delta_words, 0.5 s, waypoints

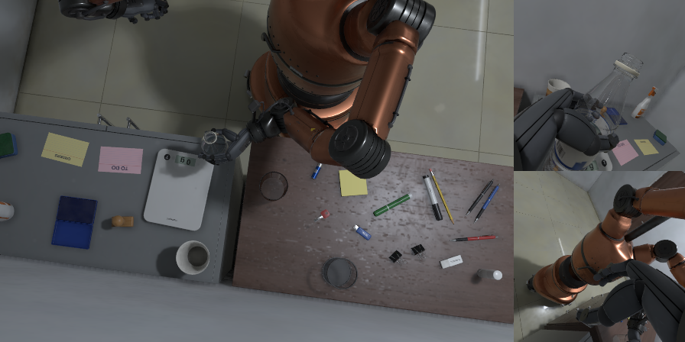R -250 1051 522, 1 100 0, 93 -1 38, 50, tips 12 8 105, 20 70 106, 5 70 105, -8 34 56. L -124 1202 249, -96 21 20, 20 1 98, 43, tips 12 -15 103, 17 -76 107, 4 -64 106, -11 -69 103. Camera 2216, 0 99 15, 100 0 0

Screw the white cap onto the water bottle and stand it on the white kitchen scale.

R right 0 close 1t500501500i500500500m500500500r500500500 L right 27 down 1 near 113 ccw 10 close 15t503466490i500513501m500518494r500506499
